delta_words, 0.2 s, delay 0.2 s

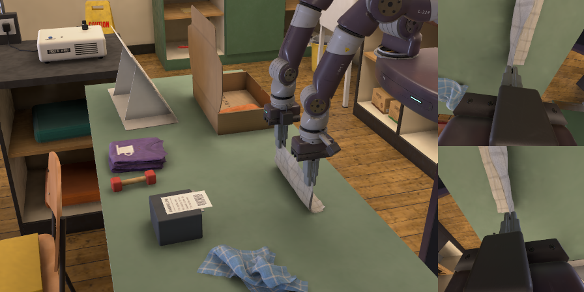R 175 722 1391, 1 100 0, -96 1 -26, 2. L 229 723 1183, 1 100 0, 97 -1 24, 2. Base. Camera 815, 0 47 89, 100 1 0

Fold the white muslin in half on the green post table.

R left 24 down 20 near 7 tipaway 0 close 1 L left 23 down 20 near 6 tipaway 0 close 1 B500500500
